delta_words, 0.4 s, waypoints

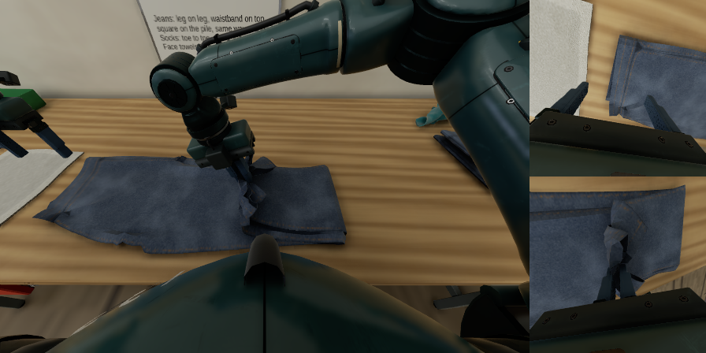R -46 292 260, 33 94 1, 95 -33 0, 9. L -529 271 324, 0 100 0, 100 0 -1, 100. Base. Head 0 48. Camera 1212, 0 74 67, 100 0 0

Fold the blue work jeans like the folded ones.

R left 46 down 48 away 2 tipright 2 close 4 L down 8 tipaway 0 B500500500 E500500
